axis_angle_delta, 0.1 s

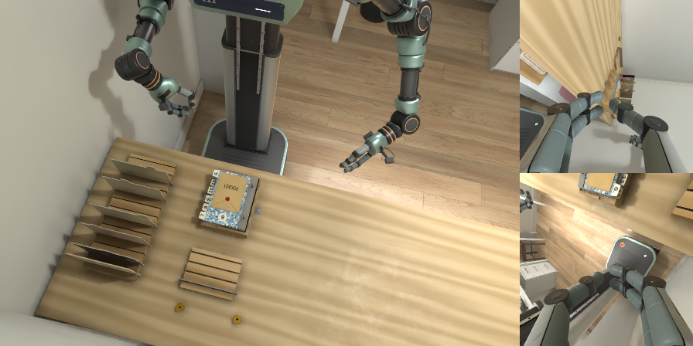R 227 -136 180, -11 53 -84, 39 -76 -52, 7, tips 0 -12 145, 12 12 147, -12 12 146. L 274 392 102, 68 -67 -32, 22 -23 95, 6, tips 0 12 145, 12 -11 147, -12 -12 147. Base. Camera 898 177 1245, -42 -4 -90, -20 98 5

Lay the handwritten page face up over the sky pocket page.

right position: 0.0 -0.1 0.0; rotation: 0.65 0.71 -0.28 0.1; gripper: 0.7; thumb: 0.0 0.0 0.0; index: 0.0 -0.1 0.0; middle: 0.0 -0.1 0.1
left position: 0.0 0.0 0.0; gripper: 0.6; thumb: 0.0 -0.1 0.0; index: 0.0 0.1 0.0; middle: 0.0 0.0 0.0
base: 0.5 -0.7 5.3
